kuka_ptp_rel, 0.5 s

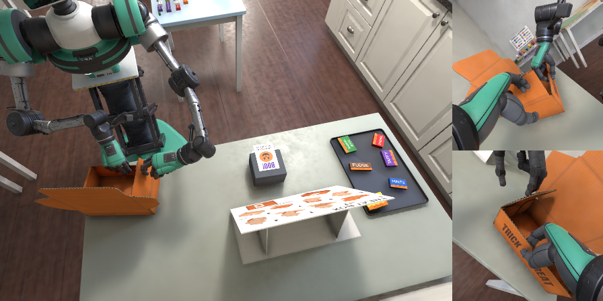R joints 47 19 -63 107 12 -86 59, 481 31 54, 6 2 -100, 99 12 6, 0, tips 19 43 121, 21 56 123, 7 51 123, -10 43 55, -22 42 51. L joints 57 24 -23 53 97 -96 -84, 563 154 118, -5 -44 -90, 8 89 -45, 58, tips 15 -12 125, 23 -86 125, 7 -82 125, -10 -40 66, -21 -39 60. Torso joints 256. Base. Camera 1030 303 927, -50 11 -86, 28 96 -4

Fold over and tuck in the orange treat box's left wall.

L: PTP_REL {A1 2.78, A2 -2.47, A3 -3.34, A4 -1.39, A5 -3.35, A6 -0.55, A7 -0.31}
L: GRIP(60.3)
L: SET_index({index_x 0.7, index_y 2.6, index_z 1.1})
